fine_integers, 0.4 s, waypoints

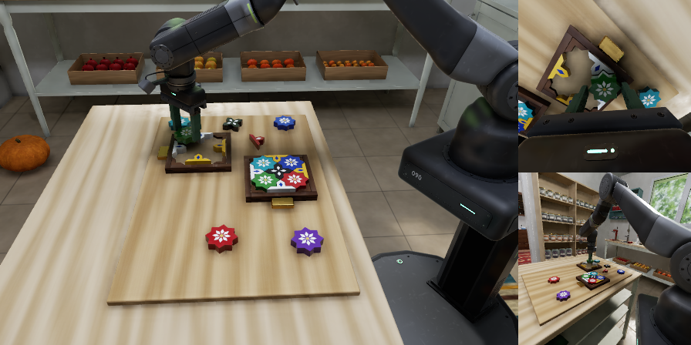R 558 -476 64, 0 0 -100, 30 -95 0, 62. Base. Camera 839 334 566, -42 -68 -60, -86 51 1
55777,-47558,6401,31001,4788,7,6152,0,0,0

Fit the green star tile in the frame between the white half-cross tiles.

55685,-47605,5913,30993,4927,-4,5157,-17,-8,1
